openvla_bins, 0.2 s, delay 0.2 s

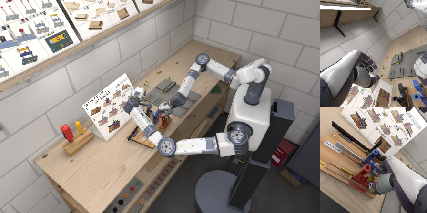R 24 73 1589, 1 72 69, -90 -29 32, 6, tips 14 32 124, 16 61 124, 6 44 70, -10 40 62, -21 40 56. L -110 -65 1484, 11 19 98, -16 97 -17, 18, tips 15 -31 124, 21 -64 125, 4 -63 125, -12 -64 122, -27 -66 110. Base. Camera 1253, -1 -72 -70

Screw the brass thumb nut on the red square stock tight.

130 129 128 129 172 171 0 127 124 129 127 130 129 128 128 128 128 128 128 128 128 127 128 128 128 128 128 128 49 128 128 128 128 128 128 128 128 128 128 128 128 128 128 128 128 128 128
